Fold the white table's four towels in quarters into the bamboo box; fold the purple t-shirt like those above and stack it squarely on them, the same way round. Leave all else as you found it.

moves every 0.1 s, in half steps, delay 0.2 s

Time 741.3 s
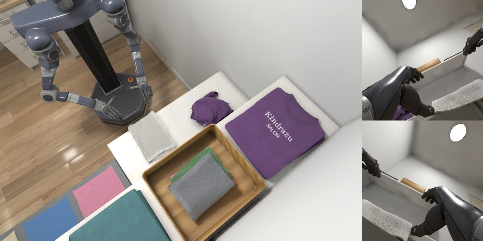C567 R407810385576508436505400494079t515500625i522594626m504594625r487594622l472596607e298798422 L447810412533509406495600508080t515501624i521406626m504406625r487406622l473407608e419805533

R500534502e498540500 L500534500e500540500
R500524502e494536499 L500524502e501538504
R498512501e496522499 L500512502e503522505
hold
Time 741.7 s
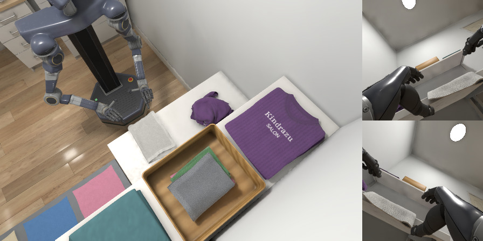C567 R408819385576508436505400494079t515500625i522594626m504594625r487594622l472596607e298809422 L447819412533509406495600508080t515501624i521406626m504406625r487406622l473407608e419816533

hold
hold
hold
R504500499 L500500498
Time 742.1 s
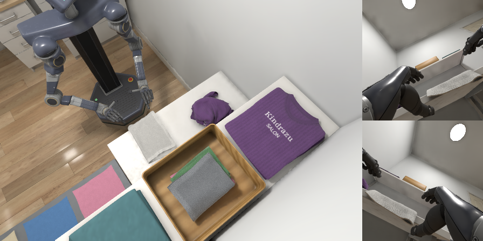C567 R407820385576508436505400494079t515500625i522594626m504594625r487594622l472596607e297809422 L447820412533509406495600508080t515501624i521406626m504406625r487406622l473407608e420817533

R508500494t500498500i499502500 L502500492
R515500489t500504500i499499500m500498500 L504500483t500499500
R522500485t500501500m501500500r500499500l500499500 L508500475r500501500l500498499
R528500480t500504500m500499500 L510500469t500494501i500502500m500502500
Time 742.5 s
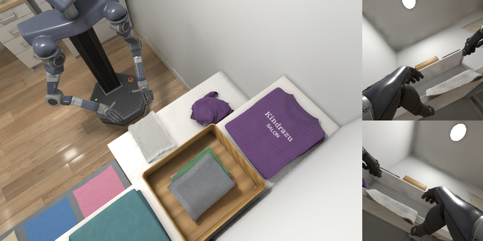C567 R409820384576508436505400494081t515499625i521595626m504594625r487594622l472596607e298810422 L447820410533509406495600508080t515501624i521406626m504406625r487406622l473407608e419817532

R530500477t500499500l500499500 L511500466t500499500i500501500m500501500l500499500
R531500475t500504500i500499500m500498500 L511498464498498500500t500494500i500502500m500502500
R531500475t500499500m500499500e532508497 L513498464t500501500i500500499m500501500
R528500478t500504500m500499500e530506497 L512500468t500502500i500500499
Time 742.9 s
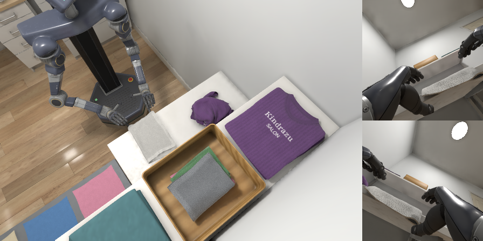C567 R415820379576508436505400494076t515502625i521593626m504593626r487594622l473594607e304811421 L450820403533509406495600508075t515498625i521407626m504407625r487406622l473407608e414819525

R525498483t500498500m500501500 L509500473i500499500
R517498488t500505500i500498500m500499500 L504498483
R508498494t500501500m500498500r500497500l500497501 L504498491t500498500i500503501m500503500r500504500l500502501
R502496499t500498500i500502500m500499500r500496500 L501498496500500498500
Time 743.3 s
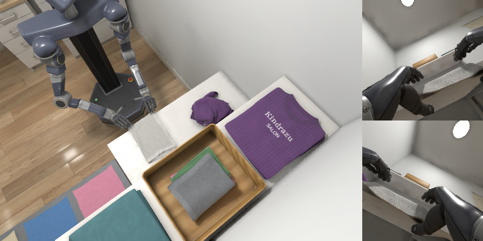C567 R422820374576508436505400494074t515504625i521592626m504592626r487594622l473594607e312812419 L452820395534508406495600507076t515499625i521407625m504408625r487406622l473406607e406821512

R500496502t500503500i500499500m500498500r500494500l500495502 L500496502i500505500m500505500r500505500l500503501
R499496504t500500499m500497500r500498500 L497494503t500497500r500504500l500504501
R497496503t500505500i500493500m500495500r500496500l500495501 L497494503i500503500m500505500r500505500l500505501
R497494503t500502500i500497500m500495500r500496500 L497496503i500504500m500504500r500504500l500504501
